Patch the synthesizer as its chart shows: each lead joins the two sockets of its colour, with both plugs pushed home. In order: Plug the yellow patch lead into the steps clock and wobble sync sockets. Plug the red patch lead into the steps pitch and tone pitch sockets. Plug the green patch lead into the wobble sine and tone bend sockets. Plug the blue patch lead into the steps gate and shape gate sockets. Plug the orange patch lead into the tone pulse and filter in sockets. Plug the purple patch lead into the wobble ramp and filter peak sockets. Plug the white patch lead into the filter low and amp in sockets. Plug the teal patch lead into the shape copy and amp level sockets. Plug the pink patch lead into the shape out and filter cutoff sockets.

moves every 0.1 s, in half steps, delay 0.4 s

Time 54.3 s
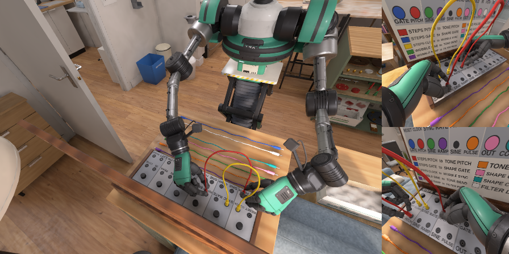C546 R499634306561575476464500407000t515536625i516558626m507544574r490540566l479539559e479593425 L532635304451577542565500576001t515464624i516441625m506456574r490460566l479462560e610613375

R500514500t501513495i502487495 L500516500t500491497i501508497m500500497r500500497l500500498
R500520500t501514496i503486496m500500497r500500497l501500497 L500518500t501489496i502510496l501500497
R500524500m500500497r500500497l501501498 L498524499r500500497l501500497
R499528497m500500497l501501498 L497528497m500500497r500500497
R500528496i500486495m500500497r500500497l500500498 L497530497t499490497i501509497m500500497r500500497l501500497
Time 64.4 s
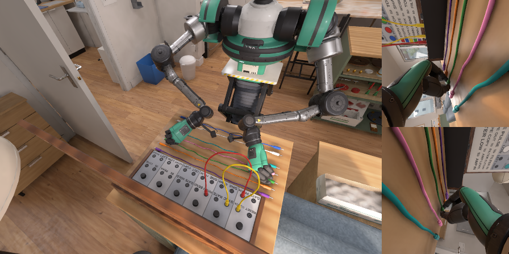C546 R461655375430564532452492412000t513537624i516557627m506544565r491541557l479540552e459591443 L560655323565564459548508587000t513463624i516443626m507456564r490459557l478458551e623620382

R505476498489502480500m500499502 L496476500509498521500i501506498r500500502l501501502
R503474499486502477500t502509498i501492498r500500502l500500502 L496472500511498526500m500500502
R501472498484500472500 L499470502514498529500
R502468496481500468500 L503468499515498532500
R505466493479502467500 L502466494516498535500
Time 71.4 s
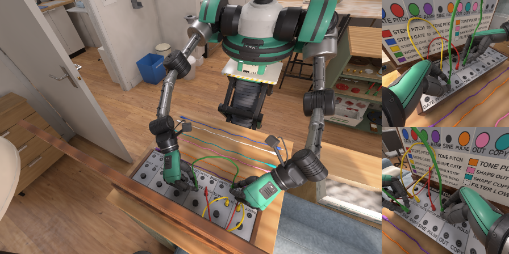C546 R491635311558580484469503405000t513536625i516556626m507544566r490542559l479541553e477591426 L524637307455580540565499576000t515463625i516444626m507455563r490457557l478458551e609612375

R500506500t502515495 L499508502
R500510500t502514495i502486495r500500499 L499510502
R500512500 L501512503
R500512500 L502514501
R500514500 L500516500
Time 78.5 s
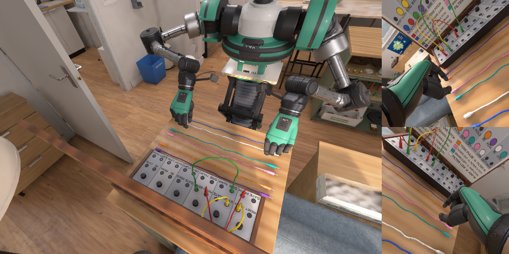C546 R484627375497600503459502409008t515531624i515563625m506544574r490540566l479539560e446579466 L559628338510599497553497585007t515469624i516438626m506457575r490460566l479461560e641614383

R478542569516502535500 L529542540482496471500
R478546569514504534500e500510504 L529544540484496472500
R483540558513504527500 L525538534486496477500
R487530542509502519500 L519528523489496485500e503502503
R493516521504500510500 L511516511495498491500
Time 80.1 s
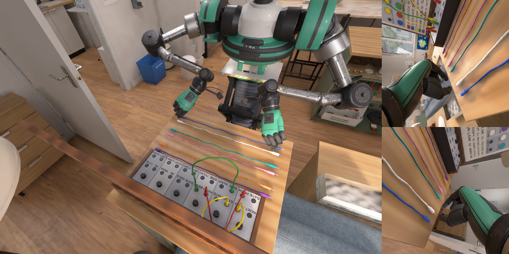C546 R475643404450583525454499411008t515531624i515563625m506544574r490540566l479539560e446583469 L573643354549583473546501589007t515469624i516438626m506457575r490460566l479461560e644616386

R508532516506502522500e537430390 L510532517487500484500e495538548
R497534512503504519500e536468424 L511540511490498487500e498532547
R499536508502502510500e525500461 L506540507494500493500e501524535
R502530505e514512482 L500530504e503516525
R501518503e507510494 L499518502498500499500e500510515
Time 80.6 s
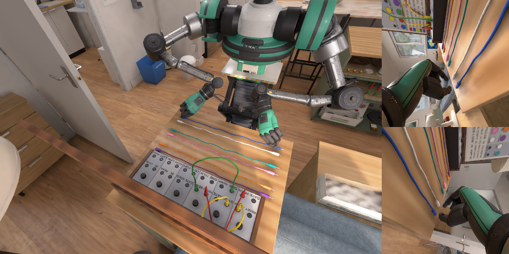C546 R479649409434569529454494412008t515531624i515563625m506544574r490540566l479539560e451581452 L576649359562568462546507588007t515469624i516438626m506457575r490460566l479461560e642620390

Lt501500500
R500504500
Lt504501501
Rt504498501 Lt505501501
R498502499t503503501i500496500 Lt504496500i501505500
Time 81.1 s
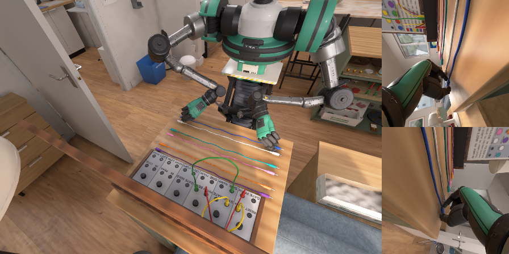C546 R478655411430564531453492412007t513532624i515563625m506544574r490540566l479539560e457579441 L577656360566564460546508588007t512469624i515438626m506457575r490460566l479461560e642626399

Lt503495500
Rt503504500i501496500 Li500506500
Rt503506500i501495500 Lt503495500i501507499
Rt503506500 Lt503495500i501508499
Rt503506500i501494500 Li501508499
Rt502503499i500496499 Lt503499500i501506499
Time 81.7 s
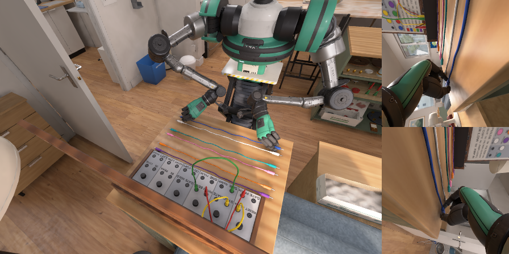C546 R479656411430564532453492412004t512533625i515560626m506544574r490540566l479539560e457579441 L577656360566564459546508588003t512466624i516439626m506457575r490460566l479461560e641626399

Rt503507497i501492497m500500499r500500499l500500499 Lt503494498i502508497m500500499r500500499l500500499
Rt503512496i502488495m500500497r500500497l500500497 Lt503489496i502513495m500500497r500500497l501500497
Rt503513496i502486495l501500497 Lt504486495i503515494
Rm500500497r500500497 Lt503488496m500500497r500500497
Rm500500497r500500497l501501497 Li503516494m500500497r500500497l501500497
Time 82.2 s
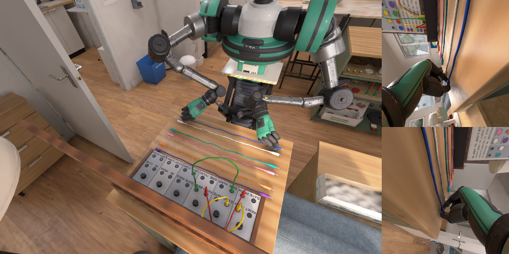C546 R478655411430564531453492412000t513536625i516558626m506544574r490540566l479539560e457579441 L577656360565564459546509588000t513464625i516442627m506457575r490460566l479461560e641626399

Rm500500497 Lm500500497
Rm500500497r500500497 Lm500500497r500500497
Rm500500497r500500497l500500498 Lm500500497r500500497l500500498
R500500500 L501502503
R500496500m500500497r500501497l500500498 L501498503m500500497r500499498l500499498e501504509
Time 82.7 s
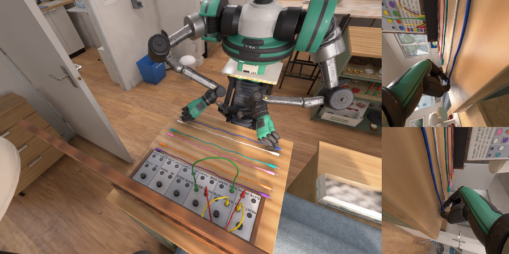C546 R478656411430564531453491412000t513538624i516558626m507544569r490540562l479540556e457579441 L577656360565564459546509588000t513462624i516442626m507456570r490460562l479461556e642626399

R500490500 L502492501e501506513
R500484500t502508498i502490497m500500497l500501498 L502486501m500500497r500499498e500504511
R502482501499500497500t502505499i501494498r499502499l500501499 L499482502503500503500t501492498i501511497r500499498l500499499e500504511
R504482500497500492500m500500501r499502500l500501500 L497482503503500508500t501495499i500507498m500499498r499499499e501506513
R503480497493502486500r500501501l500500501 L495480502505500513500i501507498m500499500r499498500l500499500e505508519
R503478497488502482500r500500502l500500502 L496476500508500518500t502493498m500500502r499499501l500500501e506510526
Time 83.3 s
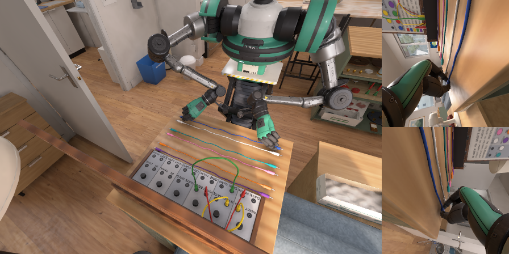C546 R478655411430564531453492412000t513537624i516557626m507544565r490541558l479540552e457578441 L577655360566564460546508588000t514463624i516443626m507456566r490460558l479460552e642627400

R502474496486502477500 L496472500511498526500r500499502e507510535
R500472496484502472500t501507497m500500501 L497470497513498531500e511506531
R495470485483502469500 L494468482512498533500
R492468466481502468500 L489468463514498534500
R490466455481502468500e480474559 L488466452514498534500
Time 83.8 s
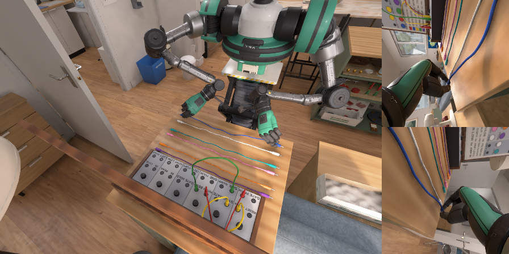C546 R479650410436572528452491413000t514536625i516557626m507544565r490542558l478541552e453574446 L576650361559572463546508589000t513465625i516444626m507455564r490458557l478459552e643629405

R493468454481500468500t500507498e483476556 L488466450514500534500t501492498l500500501
R498468458480500470500t500508498i501492497 L492466456514500534500t501493498m500500501
R504468463478502469500t500509498i501491497m500500499r500500499l501500499 L497468464514498534500
R508470464479502467500t501506498i501494498 L501468470513498536500e508496501
R509472463481502468500 L501470470513498536500l501500500e512494498
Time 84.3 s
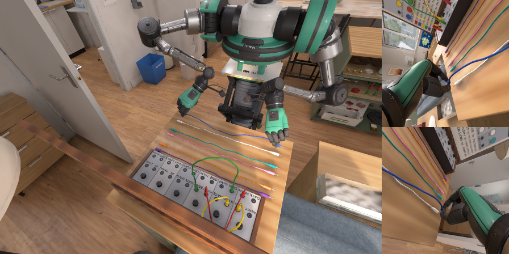C546 R479642403460590515448491415000t514536624i516557626m507544566r490542559l478541553e446567462 L573642354535590475541510591000t514464624i517443626m507456566r490458559l478459553e644629408

R509474456481502468500 L499472467514498534500
R508474449483502467500m500500501r500500501l500500501 L493474458515498532500
R506476444486502466500t501508498 L489476452517498531500
R507478440487502464500t501509498i501493498 L486476451522498531500
R509480441489502463500t501510497i501492497m500500499r500501499l500500499 L483478452523496527500
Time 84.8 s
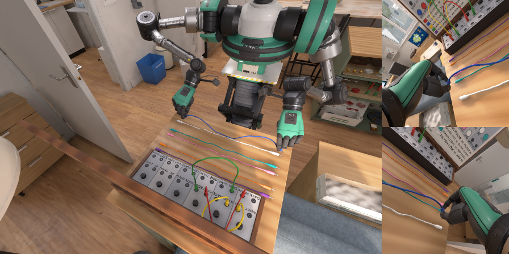C546 R481634392488599497444490418000t513536624i516557625m507544565r490542558l479541553e444565474 L571634345504599488537510593000t513464624i517443626m507456566r490458559l478459553e645629407

R512480440493504465500t502511497i502490497m500500498r500501498e501492481 L482480456524496525500
R514482441496506464500t502511497i502488496m500500497l500501498 L480482459526496526500
R518482440496506464500t502513496i502488496r500501498 L477482460526494526500
R522486442496506464500 L471484464527492524500
R526486442496508464500 L467484469527492524500
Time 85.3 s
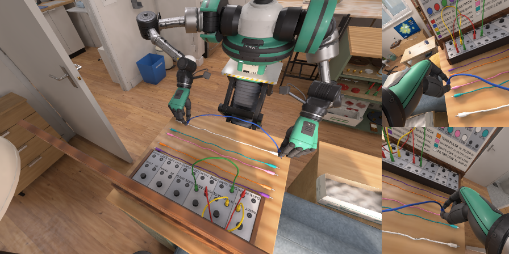C546 R484628376520597484441498420000t513537624i516557626m507544566r490542559l478541553e444565475 L566628333475597507533502595000t513464624i517443626m507456566r490458559l479459553e637630402

R531488441495510465500 L465486475527492524500
R533488442495510465500 L463488480525490523500
R537492446495510465500e512510462 L461490484525488523500
R540492450493512465500e513512464 L459490490524488525500
R537492457493512471500 L462492493521488524500
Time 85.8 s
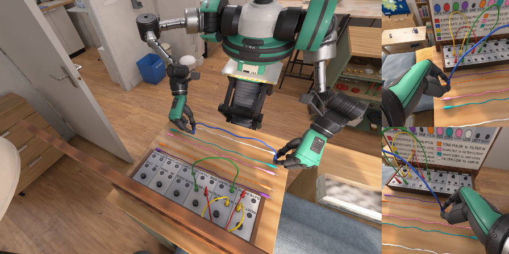C546 R491623359550584478439516423000t513537624i516557625m507545563r490543556l478542551e445565465 L558623324453583528529484594000t513464624i516443626m507456566r490458559l479459553e625628393

R531494467492510477500 L468494498514490519500
R518498482495506485500t502511496i502490496m500501499 L482498501508494512500e497502503
R507498494t502510497i502491497 L493498501e506500500
R503498499t502506498i501495498m499500500
Rm500499502r500499501l501499501
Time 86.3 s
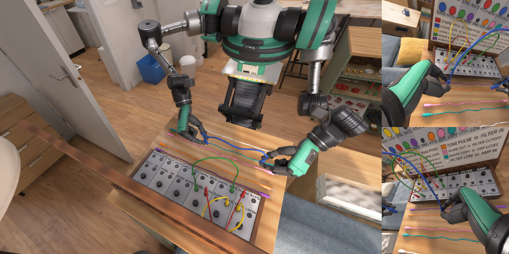C546 R501619344571563468439531427000t513537624i516557625m507545563r490543556l478542551e449569455 L547619320433562540525469592000t513464624i516443626m507456567r490458559l479459553e614627390

Rm500499503r500499502
Rl501499502
hold
R495498496497498501500 L501498498498502499500
R485498485496494505500 L499498487494508500500
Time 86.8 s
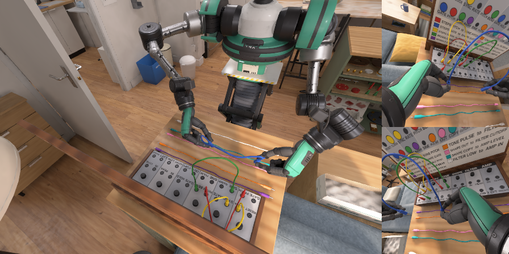C546 R504619341574557465439534428000t513537624i516558625m507545564r490543557l478541552e449571453 L544619320429557540524467591000t513464624i516443626m507456567r490458559l479459553e613627391

R471498471495488511500 L498498473488514497500
R457498456493480517500 L499498461482520497500
R450498447491476518500 L499500454478524495500t502492497i501508497
R451498445490476520500t501506498i501493498m500500501 L498504454476526495500t502490497i501509497m500500499r500500499
R454500444489476521500t501507498i501492498 L494508456476526496500t502489497i501510497m500499498r500500498l500499499
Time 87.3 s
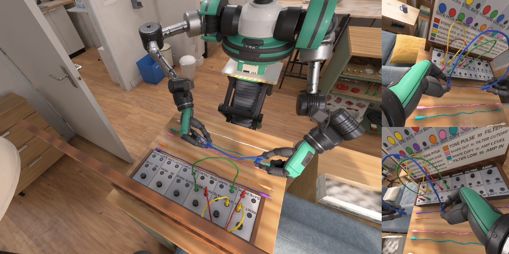C546 R503618340574558465440532427000t513537624i516558625m507544565r490542558l479541553e450571453 L544619319430558541527468591000t513464624i516443626m507456567r490458559l479459553e613626390

R458506444489474521500t501509498i501490497m500500499r500500499l500500499 L491512459476526496500t502488496i502512496l500499498
R463514444490474520500t501510497i501489496l500501499 L489518463476526495500t502487496i502513495m500499498r500499498
R469524444488476519500t501512496m500501498r499501498l500501498 L485524463476524495500i502514495m500500498
R477534451489480517500t502513496i502488496m500501498 L484534472480522496500
R487546473493488512500 L489544485486514498500
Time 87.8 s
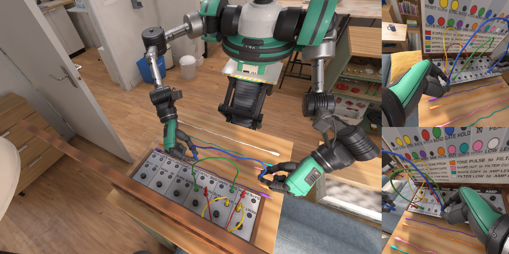C546 R490618327569568475453517413000t513537624i516557626m507544566r490542558l479541553e455574444 L543620308442569543547484587000t514464624i516443626m507456566r490458558l479459553e612618380

R497548492497496507500r500500499 L495548496492506499500
R499536502t502511497i502489496 L499538502
R499520502t502509497i502491497 L499522502t502490497i502510497r500500499
R500510500t502506498i501495498 L499510502t501494498i501506498
Rm500499501r500500501l500500501 L500502500m500500501r500501501l500500501
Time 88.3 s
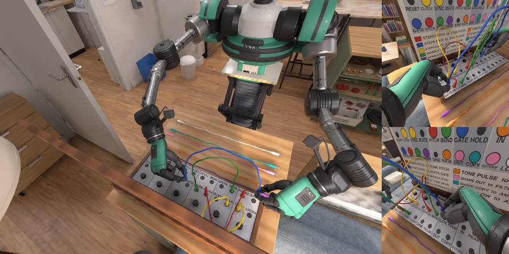C546 R482628314563576483470503405000t513537624i516557626m507545563r490543557l478542551e469584429 L540630299454579541564498577000t513463624i516444626m507455563r490457557l478458551e608611374

Rm500499502r500499502l500499502 Lm500500502r500501502
Ll501501502
hold
Lm500501501r500500501
hold
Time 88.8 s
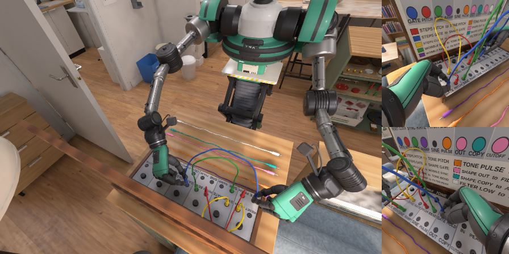C546 R482633314562577482470503405000t513537624i516557625m507545564r490543557l478542551e469585429 L540635299454579540564498576000t513464624i516443626m507455564r490457557l478458552e608612375

Rm500500501r500500501
L499498502
hold
hold
R501500503502498505500 L502500501499502497500
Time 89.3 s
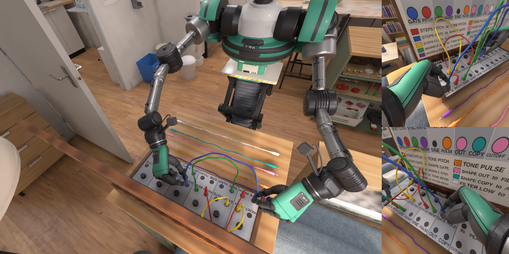C546 R482633314562577482470503405000t513537624i516558625m507544565r490542558l478541553e469585429 L540635299454579540564498577000t513464624i516443626m507456566r490458559l479459553e608612375

R501504503503496508500 L503502499
R502506501502498505500e502490496 L503504499499502497500
R502508501 L500508500
R500506500 L500508500
R499506502 L500506500
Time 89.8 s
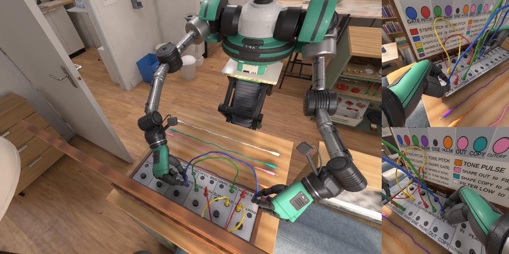C546 R482633315560578484471503404000t513537624i516558625m507544566r490542559l478541553e469585429 L540635299456580540565498576000t513464624i516443626m507456566r490458559l479459553e608612374

R501506503 L500506500
R500506500 L500506500
L500504500
Rt500507498i501493498 Lt501493498m500500501
Rt500508498i501491498m500500499r500500499
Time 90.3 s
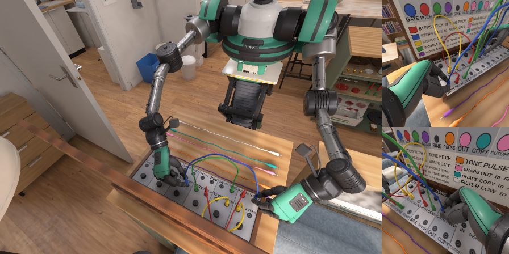C546 R482635315559579484471503404000t513537624i516557625m507544566r490542559l478541553e470584428 L540636299456581540565498576000t513464624i516443626m507456566r490458559l479459553e608611374

Rt500509497i501490497m500500498r500501498l501501499 Lt501492498i501507498
Rt501511496i502489496 Lt501493498
Rt501512496i502489496m500501498r500501498l500501498
Rt502513496i502489496 Lt501493498
Lt501491498i502509497m500500499r500500499
